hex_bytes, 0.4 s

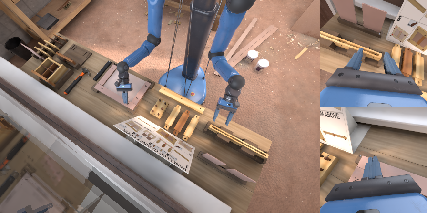R -298 891 376, -3 61 -79, -100 -2 2, 2. L 283 812 209, -25 64 -72, -94 0 33, 60. Base. Camera 1739, -7 93 35, 100 7 0

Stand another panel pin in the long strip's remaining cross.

79E7F58567FF7EE7FEFFB8008008008008008005D0800800800
